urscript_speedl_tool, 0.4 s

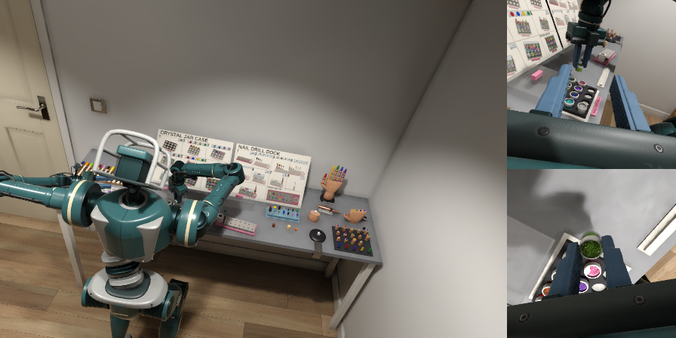R -193 1303 1287, 1 100 0, 63 0 -77, 24. L -506 1182 1228, 99 0 16, 16 -1 -99, 44. Base. Camera 1369, 10 63 77, 99 -16 0

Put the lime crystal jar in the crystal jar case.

speedl(in_tool([-0.216, -0.060, 0.002, 0.00, 0.00, 0.00]), a=5) # right
rq_move(255) # right
speedl(in_tool([0.000, 0.000, 0.000, 0.00, 0.00, 0.00]), a=5) # left
rq_move(154) # left
set_base([0.000, 0.000, 0.000])
